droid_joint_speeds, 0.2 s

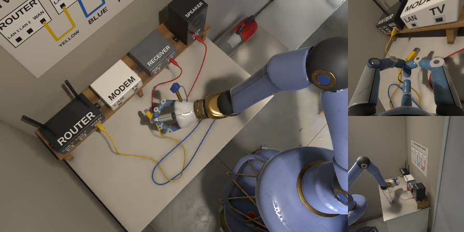R joints 25 40 19 127 131 46 -16, 598 77 109, 74 52 -43, -14 -50 -85, 0, tips 0 -8 132, 7 3 130, -6 7 133. Torso joints 478. Camera 408 256 996, 15 -24 -96, -86 -51 -1

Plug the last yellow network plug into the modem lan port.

[-0.08, 0.87, 0.06, -0.61, -0.05, 0.96, -0.48, 1.00, 0.000, 0.000, 0.000, 0.000, 0.000, 0.000, 0.000, 0.000, 0.000, 0.000]
